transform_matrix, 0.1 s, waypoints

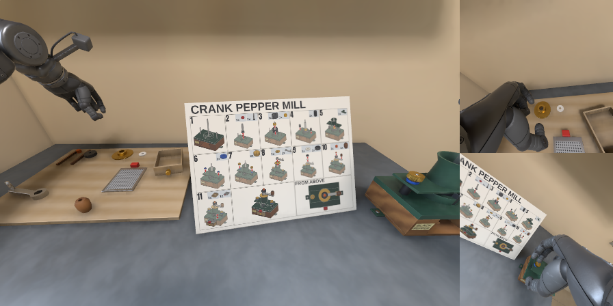R 403 -321 304, 0 0 -100, 100 1 0, 36, tips 15 21 124, 23 72 125, 6 72 126, -10 40 66, -21 39 60. L 704 378 196, 12 -25 -96, -91 -42 0, 26, tips 16 -19 106, 16 -76 107, 6 -44 75, -10 -40 66, -22 -39 60. Base. Head 0 17. Camera 217 0 366, 85 0 -52, 0 -100 0
right matrix: -0.006 1.000 -0.002 0.403 1.000 0.006 -0.003 -0.321 -0.003 -0.002 -1.000 0.304; gripper: 0.036; thumb: 0.015 0.021 0.124; index: 0.023 0.072 0.125; middle: 0.006 0.072 0.126; ring: -0.010 0.040 0.066; little: -0.021 0.039 0.060
left matrix: 0.404 -0.907 0.118 0.704 -0.872 -0.420 -0.250 0.378 0.276 -0.002 -0.961 0.196; gripper: 0.026; thumb: 0.016 -0.019 0.106; index: 0.016 -0.076 0.107; middle: 0.006 -0.044 0.075; ring: -0.010 -0.040 0.066; little: -0.022 -0.039 0.060
base: 0.000 0.000 0.000
head: -0.001 0.296

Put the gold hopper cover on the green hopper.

right gripper: 0.035; thumb: 0.015 0.022 0.124; ring: -0.010 0.041 0.065
left matrix: 0.555 -0.801 0.223 0.749 -0.746 -0.598 -0.292 0.401 0.368 -0.005 -0.930 0.110; ring: -0.010 -0.041 0.065; little: -0.021 -0.039 0.060
head: 0.000 0.299
